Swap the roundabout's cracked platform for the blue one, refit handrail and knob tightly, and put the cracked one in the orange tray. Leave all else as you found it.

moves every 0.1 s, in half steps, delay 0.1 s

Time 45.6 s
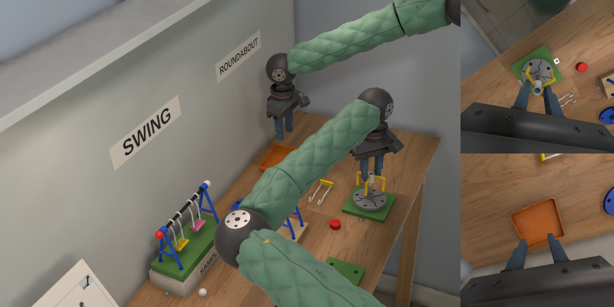C534 R520719595500600500442500419041e632614556 L572720538500600500404500474027e491680442

Re481514506 L477452504
L444468514
L415490524e481502485
L397502531e477500480
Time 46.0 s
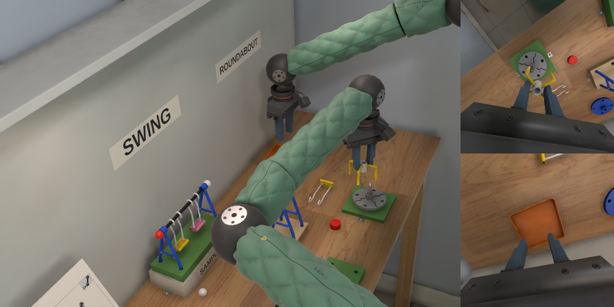C534 R521719595500600500442500419041e632614556 L565713540500600500404500474027e490676441

L393518529501500502500e480506483
L395528528
L396534530
L403538529
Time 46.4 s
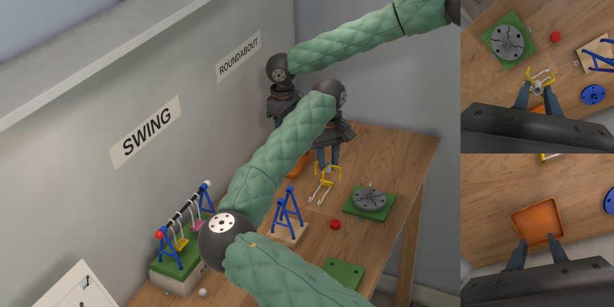C534 R520719595500600500442500419041e632614556 L543717547500600500404500474027e484675436

L405546527
L408552525e500524500
L425552520
L452546512
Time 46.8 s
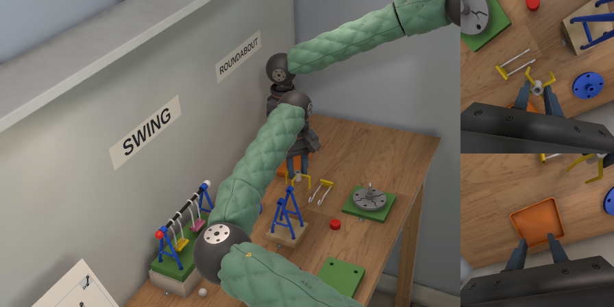C534 R520719595500600500442500419041e632614556 L524728553500600500404500474027e482680434

L477538504
L493528501
L499516498
L500510497
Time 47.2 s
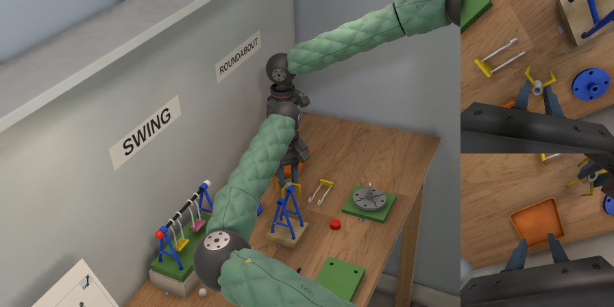C534 R520719595500600500442500419041e633614556 L519735554500600500403500474027e481684433

hold
hold
L503498497
hold
hold
L500498497500500500521
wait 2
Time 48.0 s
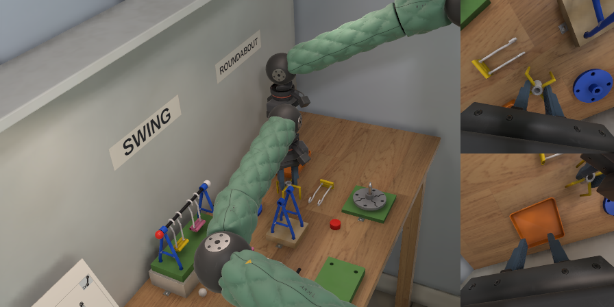C534 R520719595500600500442500419041e633614556 L519737554500600500403500474027e481685433

hold
hold
hold
L500490497
L500480497
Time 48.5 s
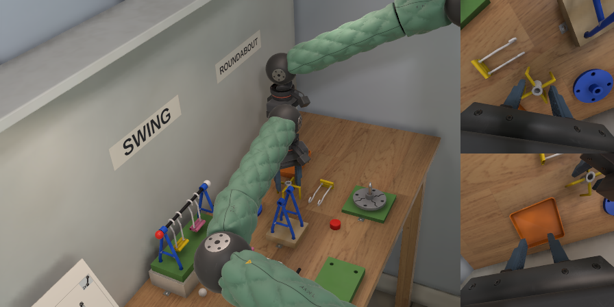C534 R520719595500600500442500419041e633614556 L519737554500600500403500474048e481685433

R505496493 L496466495
R511496485 L489456494
R522496473 L464458483
R532494461 L431470470e476488478
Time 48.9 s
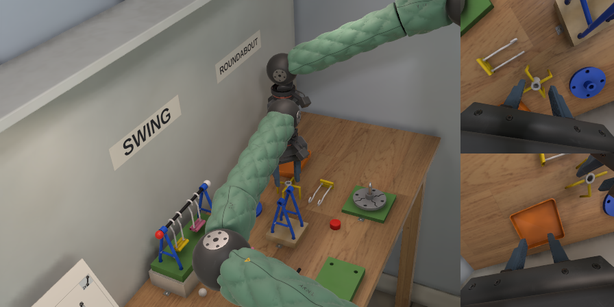C534 R521719594500600500442500419041e634614556 L518731554500600500403500474048e481683433

R548494445 L405486461e464498462
R563496426 L397500457e464506462
R575496416 L412510463e471514464
R578496413499500498500 L435510471
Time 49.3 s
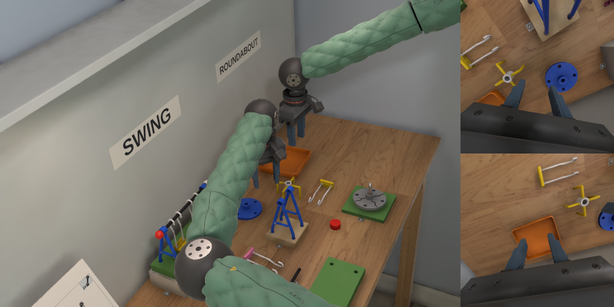C534 R530719583500600500442500419041e644610555 L501728547500600500403500474048e472681424

R580496412 L456508480
R581498411 L471508485
R580498412 L482506492
R580498412 L492504494
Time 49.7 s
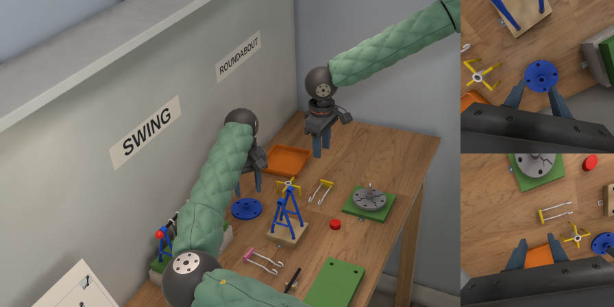C534 R547719566500600500442500419041e661608553 L490731543500600500403500474048e468682418

R578498413
R579500411
R568500423
R555502439 L499498498
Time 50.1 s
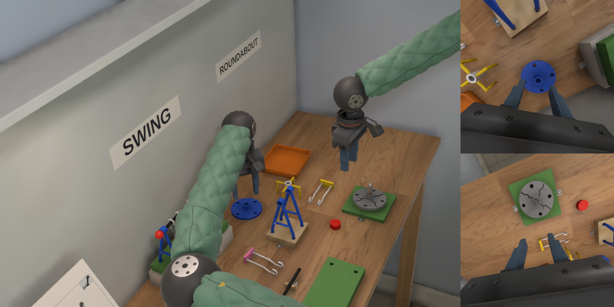C534 R562719548500600500442500419041e677609550 L489732543500600500404500474048e467683417

R536502459
R523502472
R514500483e494498502
R509500489
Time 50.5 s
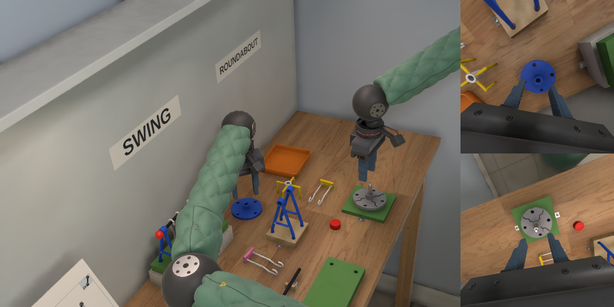C534 R571720539500600500442500419041e685611548 L489732543500600500404500474048e467683417

R506498492
hold
hold
hold
